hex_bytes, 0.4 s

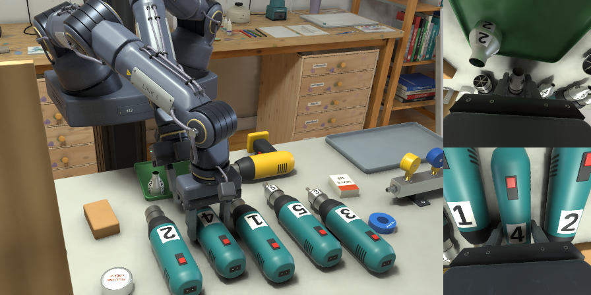R -6 548 674, 0 100 0, -91 0 -42, 54. L -52 543 773, 23 83 -50, 91 0 42, 35. Camera 574, 2 48 88, 100 -4 0

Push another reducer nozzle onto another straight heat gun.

8008018008007F9801A3B7957FD83C800800800D28
